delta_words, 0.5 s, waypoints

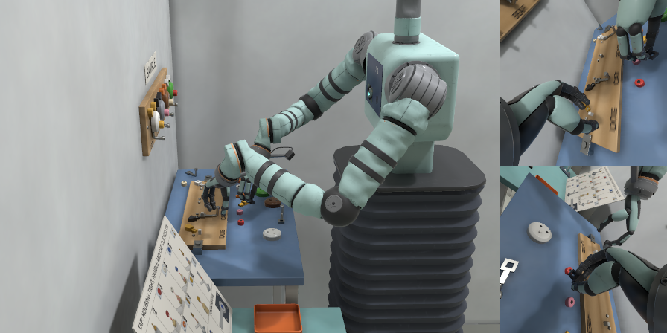R -8 728 1598, -9 99 6, -58 0 -82, 13, tips 12 27 105, 20 53 105, 5 53 105. L -94 704 1468, -1 100 -1, 72 0 -69, 31, tips 12 -17 105, 20 -61 106, 6 -61 105. Base. Camera 1639, 0 37 93, 100 1 0

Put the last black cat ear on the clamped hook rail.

R left 140 down 1 away 5 ccw 9 close 13t500505499i500498499m500499499 L left 1 down 1 open 1t500500500m500501500 B500500500
